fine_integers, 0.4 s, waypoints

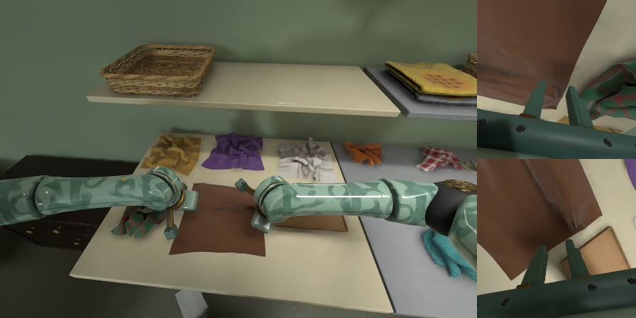R 416 -33 883, 33 7 -94, 90 -32 29, 29. L 417 197 883, 33 0 -95, 0 100 -1, 32. Base. Head 6 46. Camera 136 8 1406, 69 7 -72, 10 -100 0
41611,-3346,88338,23979,17495,4733,2920,41719,19731,88286,-69,28084,-77,3167,0,0,0,981,7999

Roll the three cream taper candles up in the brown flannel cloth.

38195,-2873,87873,27026,12892,5325,3220,38218,19272,87923,-68,27932,-59,3178,-2,0,0,985,8005
